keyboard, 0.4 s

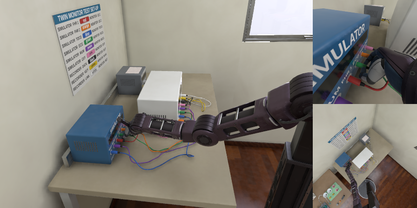R -179 624 800, -57 82 3, 14 6 99, 1, tips 15 30 90, 15 50 92, 5 37 58, -8 34 52, -17 33 47. Base. Camera 666, -2 49 87, 100 4 0

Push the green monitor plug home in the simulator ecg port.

> a2 r1 k1 l4 x1 thumb -1 -7 6 index -1 5 6 middle 0 0 -3 ring 0 0 -2 little 0 0 -3
